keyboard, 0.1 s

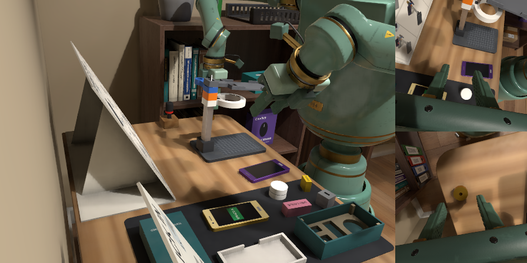R 63 370 1033, 0 100 -1, 40 0 -91, 52. L 149 227 614, -28 76 58, 91 2 42, 40. Base. Camera 432, 2 42 91, 100 -5 0

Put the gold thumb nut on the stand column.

R> f8
